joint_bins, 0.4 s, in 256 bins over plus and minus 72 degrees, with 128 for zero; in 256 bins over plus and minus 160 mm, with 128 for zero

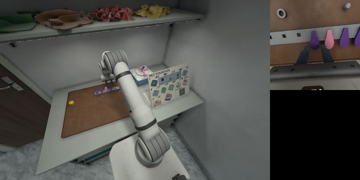R joints -7 50 77 0 53 11, 704 74 56, 0 0 -100, 9 100 0, 35. Torso joints 516. Base. Camera -4 117 707, 61 -28 -74, -41 -91 0

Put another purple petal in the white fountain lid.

128 128 128 128 128 128 82 128 128 128 128
